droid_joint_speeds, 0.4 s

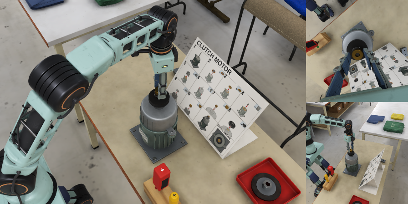R joints 26 27 46 85 -20 76 -139, 535 55 320, 0 0 -100, 34 94 0, 42. Torso joints 307. Base. Camera 140 -520 1130, 33 52 -79, 84 -54 0

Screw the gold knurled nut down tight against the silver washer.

[0.00, 0.00, 0.00, 0.00, 0.00, 0.00, 0.00, 0.86, 0.000, 0.000, 0.000, 0.000]
